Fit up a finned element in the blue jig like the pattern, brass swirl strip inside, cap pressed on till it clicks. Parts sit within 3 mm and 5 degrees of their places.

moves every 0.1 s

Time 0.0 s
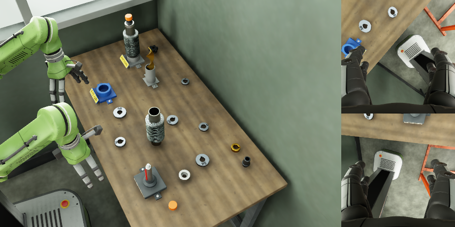C552 R431724376502599513558509419126t518426647i518574647m482574647r482426647e363692344 L408728450515597483465489407126t518574647i518426647m482426647r482574647e330694437

R499500500 L499500500
B500500503
B500500512
B500500525
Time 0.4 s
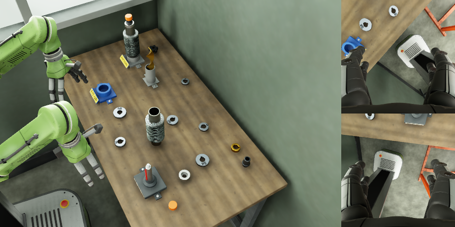C552 R431724378502599513560509421126t518426647i518574647m482574647r482426647e364692344 L406728451515597484467489406126t518574647i518426647m482426647r482574647e329694437

B500500537
B500500549
B500500558
B500500566
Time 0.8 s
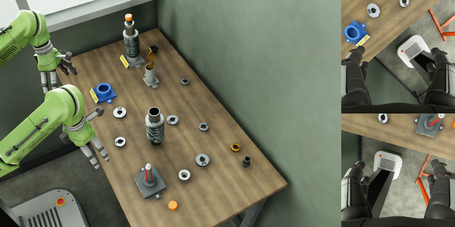C552 R431724393500599513571509431126t518426647i518574647m482574647r482426647e369692348 L396728461517597486481489402126t518574647i518426647m482426647r482574647e323694436

B500500572
B500500576
B500500578
B500500578
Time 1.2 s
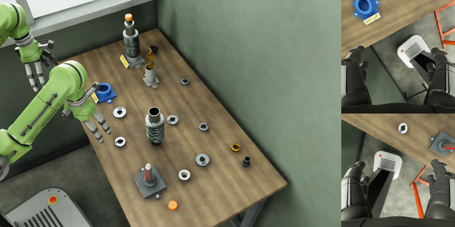C552 R428724412497599513584509446126t518426647i518574647m482574647r482426647e376692357 L380728472520597490501489401126t518574647i518426647m482426647r482574647e312694432

B500500577
B500500572
R500499499 B500500566
L500499499 B500500558
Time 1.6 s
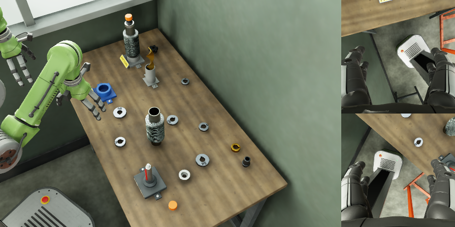C552 R420724431495599512593509465126t518426647i518574647m482574647r482426647e382691367 L360728480522597494522489403126t518574647i518426647m482426647r482574647e303694426

B500500548
B500500536
B500500524
B500500512
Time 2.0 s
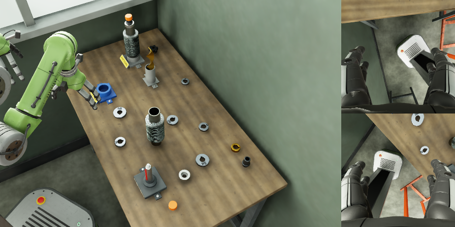C552 R414723441493599511597509476126t518426647i518574647m482574647r482426647e384691372 L349728482522597497534489406126t518574647i518426647m482426647r482574647e298694422

hold
hold
R502499499501502499500t500501500i500499500m500499500r500501500
R505497499501504497500t500507500i500494500m500494500r500506500
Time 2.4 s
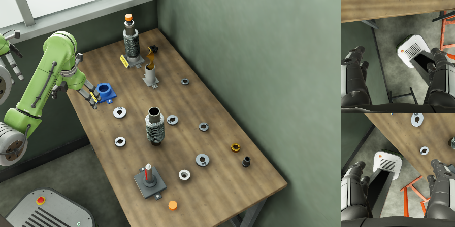C552 R415723441495599512596508475126t518427647i518573647m482573647r482427647e384692372 L349728482522597497534489406126t518574647i518426647m482426647r482574647e298694422

R509495499502507495500t500512500i500488500m500488500r500512500
R513493499504510493500t500511500i500489500m500489500r500511500
R518491498505513490500t500505501i500496501m500496501r500504501
R520490498505514489500t500513503i500478503m500478503r500522503
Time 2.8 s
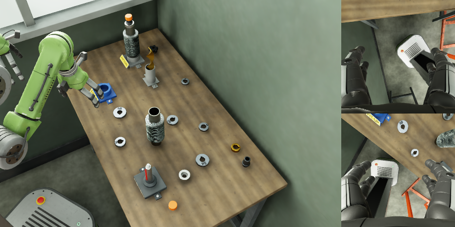C552 R422720441509598517592499460108t518439648i518562648m482562648r482438648e383695371 L349728482522597497534489406126t518574647i518426647m482426647r482574647e298694422

R521490498505515489500t500498499i500498499m500498499r500502499
R521490498505515489500t500498498
R522489499505515488500t500496498i500504498m500504498r500496498
R522490499505515488500t500516501i500478500m500478500r500522500
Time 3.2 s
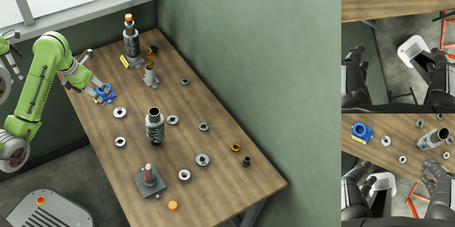C552 R432716440528594521579489440101t518440647i518557647m482557647r482443647e383699371 L349728482522597497534489406126t518574647i518426647m482426647r482574647e298694422

R521490499506515488500t500501500i500502500m500502500r500498500
R521490499506516488500
R521490499505516489500
R521490499505515489500
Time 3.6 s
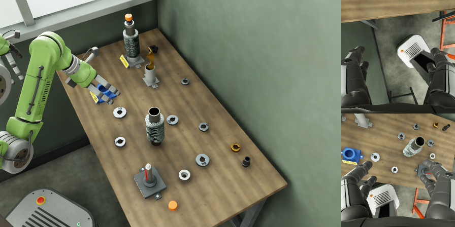C552 R442711440548586519561483423102t518441647i518558647m482558647r482442647e384703372 L349728482522597497534489406126t518574647i518426647m482426647r482574647e298694422

R521490499505515488500
R521490499505515488500
R522490499506515488500
R521490499506515488500
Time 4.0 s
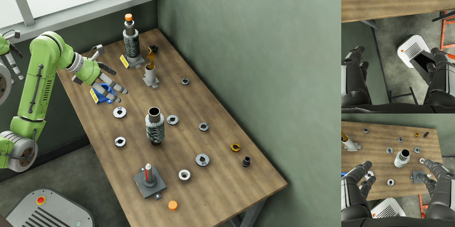C552 R450708440563576514542481411103t518440647i518559647m482559647r482441647e386706375 L349728482522597497534489406126t518574647i518426647m482426647r482574647e298694422

R521490499505516488500
R521490499505515489500
R521491500505515489500
R522490500505515488500
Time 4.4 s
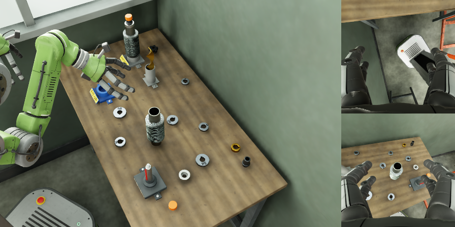C552 R461703440578562502515484402103t518440647i518559647m482559647r482441647e388708380 L349728482522597497534489406126t518574647i518426647m482426647r482574647e298694422

R522490499505515488500
R522490499506515488500
R521490499506515488500
R521490500505515489500
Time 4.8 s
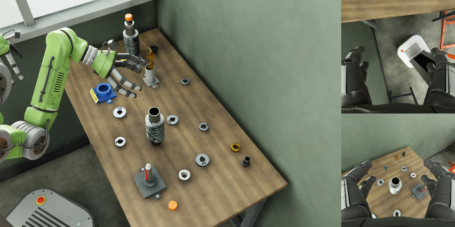C552 R470699439586550490493491401103t518440647i518559647m482559647r482441647e391709387 L349728482522597497534489406126t518574647i518426647m482426647r482574647e298694422

R519491500505514490500
R517493499504512491500
R512495499503508493500
R507496499502505496500
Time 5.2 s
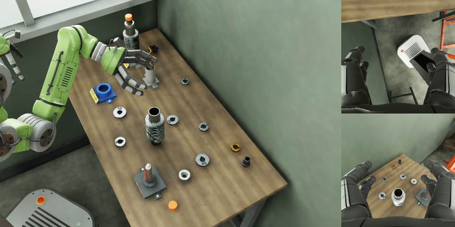C552 R478695439589540476475499403103t518440647i518559647m482559647r482441647e394709393 L349728482522597497534489406126t518574647i518426647m482426647r482574647e298694422

hold
hold
hold
hold
hold
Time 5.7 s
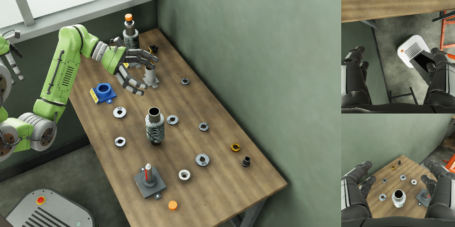C552 R478695439589539476474500404103t518440647i518559647m482559647r482441647e394709394 L349728482522597497534489406126t518574647i518426647m482426647r482574647e298694422

hold
R499499499
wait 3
R499501499 L499501499
R499506499e500508501 L499506499e500507500
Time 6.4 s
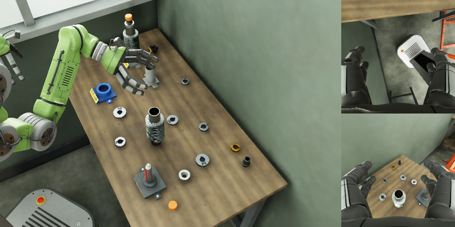C552 R478695439589539476474500404103t518440647i518559647m482559647r482441647e394709394 L349728482522597497534489406126t518574647i518426647m482426647r482574647e298694422

R499513499e500516501 L500513499e500514500
R499520499e500522501 L500520499e500520500
R499525499e499524499 L499525499e500524500
R500529499e499525498 L499529499e499528499
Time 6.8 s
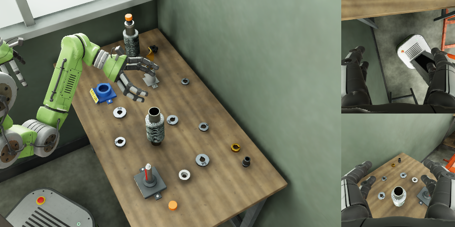C552 R478705439589539476474500404103t518440647i518559647m482559647r482441647e394718394 L349738482522597497534489406126t518574647i518426647m482426647r482574647e298702422

R500526499e499524499 L500526499e500526500
R499523499e500523500 L500523499e500523500
R499520499e500522501 L499521499e500521500
R499521499e500522500 L499522499e500522500
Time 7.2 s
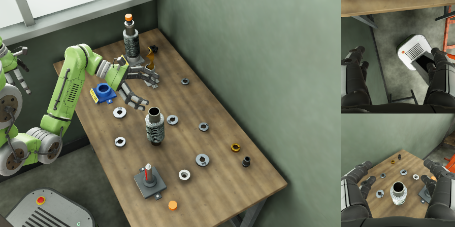C552 R478715439589539476474500404103t518440647i518559647m482559647r482441647e394728394 L349748482522597497534489406126t518574647i518426647m482426647r482574647e298712422

R499521499e500522500 L499521499e500522500
R499521499e500522500 L499521499e500522500
R500521499e500522500 L499521499e500522500
R500519499e500521501 L500519499e500521500
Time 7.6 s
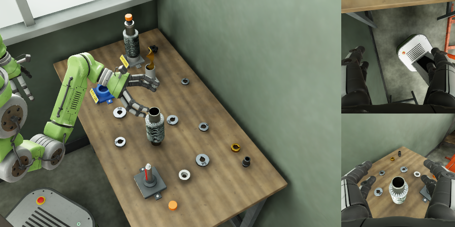C552 R478725439589539476474500404103t518440647i518559647m482559647r482441647e394737394 L349758482522597497534489406126t518574647i518426647m482426647r482574647e298722422

R499514499e501520503 L500514499e501517501
R499506499 L499507499
hold
hold
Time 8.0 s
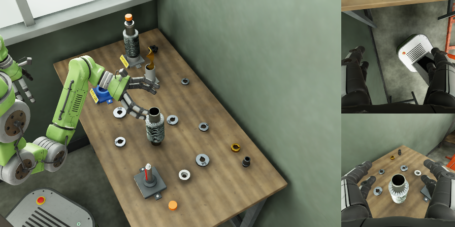C552 R478727439589539476474500404103t518440647i518559647m482559647r482441647e394742394 L349760482522597497534489406126t518574647i518426647m482426647r482574647e298726422

hold
hold
R501506499t500503500i500499500m500499500r500501500
R502513499t500506500i500496500m500496500r500504500
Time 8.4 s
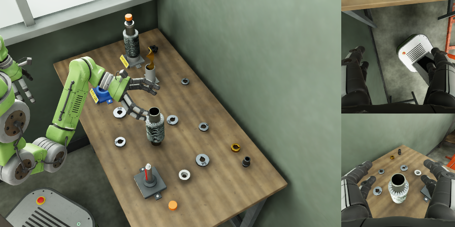C552 R478729439589539476474500404101t518442647i518559647m482559647r482441647e394742394 L349760482522597497534489406126t518574647i518426647m482426647r482574647e298726422

R504523498
R505532498i500496500m500496500r500504500
R505538498i500496500m500497500r500504500
R503539498t500499500i500501500m500501500r500499500
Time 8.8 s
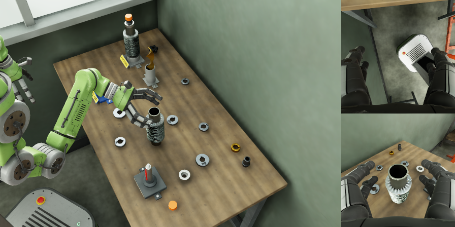C552 R480741439589539475473500404093t518446647i518555647m482555647r482446647e393745390 L349760482522597497534489406126t518574647i518426647m482426647r482574647e298726422

R500537499t500507500i500486500m500486500r500514500
R499533499t500500499i500499500m500499500r500501500
R499526499t500509500i500486500m500487500r500514500
R499518499t500499500i500499499m500499499r500501499
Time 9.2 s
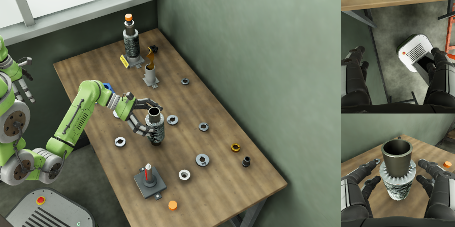C552 R480756438589539475473500404078t518451646i518545647m482546647r482455647e391748387 L349760482522597497534489406126t518574647i518426647m482426647r482574647e298726422

R499511500t500505500i500493499m500493499r500507499
R500505500t500508500i500492500m500491500r500508500
R500501499t500511500i500488500m500488500r500512500
Rt500509500i500489500m500488500r500511500
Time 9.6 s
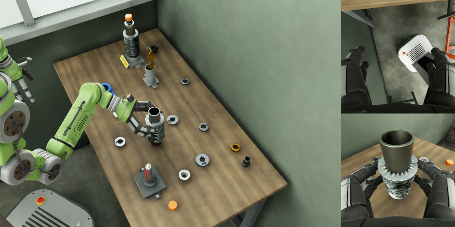C552 R480758438589539475473500404064t518459647i518539647m482540647r482459647e391748386 L349760482522597497534489406126t518574647i518426647m482426647r482574647e298726422

Rt500511500i500501500m500501500r500499500
R500500500t500513498i500480496m500480496r500521496
Rt500527493i500459487m500459487r500541487
Rt500538486i500444474m500444474r500555475
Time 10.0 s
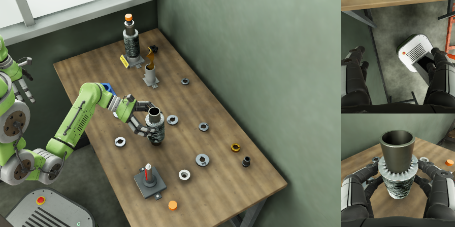C552 R481758439589539476474500404061t519462647i518539647m482539646r482461646e391748386 L349760482522597497534489406126t518574647i518426647m482426647r482574647e298726422

R499499499i500445475m500445475r500553476
R499495499m500446476
R498490499
R497482502501498499500
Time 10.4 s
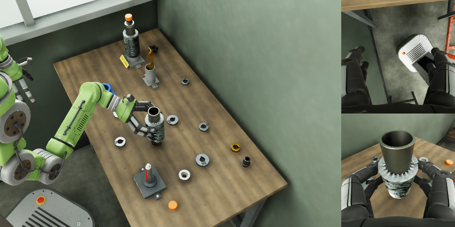C552 R481757438588540476474499403060t519463646i518538646m482538646r482462646e391748386 L349761482522598497534489406126t518574647i518426647m482426647r482574647e298726422

R494474506501496499500 L499499499
R486473512500492500500
R479478518499488500500
R475485524499484500500
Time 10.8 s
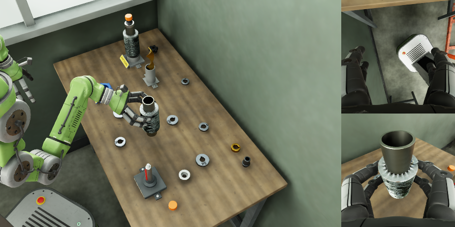C552 R475748445591540488488499401060t519463646i518538646m482538646r482462646e390747385 L349760482522598497534489406126t518574647i518426647m482426647r482574647e298726422

R473491528499482501500
R472493529500481501500
R471494529500481501500
R471493529500481501500
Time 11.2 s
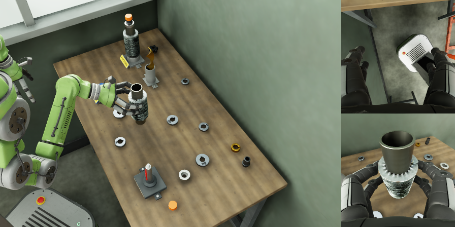C552 R463747458590542513515498401060t519463646i518538646m482538646r482462646e388747381 L349760482522598497534489406126t518574647i518426647m482426647r482574647e298726422

R472493529499481502500
R472492529499480502500
R472493530500480501500
R472494530500480501500
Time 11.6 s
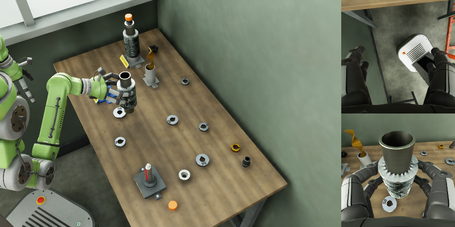C552 R451745472582544537542497409060t519463646i518538646m482538646r482462646e387747379 L349760482522597497534489406126t518574647i518426647m482426647r482574647e298726422

R472493529500480502500
R472492529500480502500
R473492529500481501500
R472493530500481501500
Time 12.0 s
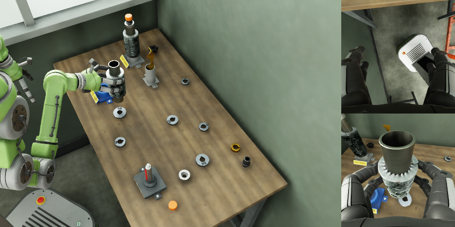C552 R439743485567547557566498425060t519463646i518538646m482538646r482462646e387746380 L349760482522597497534489406126t518574647i518426647m482426647r482574647e298726422

R472493530500480502500
R473492530500480502500
R474493529500481502500
R476496526500483501500
